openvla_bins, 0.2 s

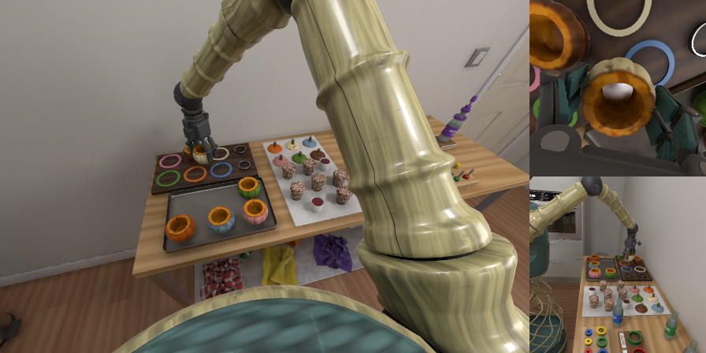R -244 -95 804, 0 71 70, 86 36 -37, 81. Base. Head -16 45. Camera 620, 0 -70 -71

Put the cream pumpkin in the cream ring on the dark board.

139 103 156 128 128 128 179 128 128 128 128 128
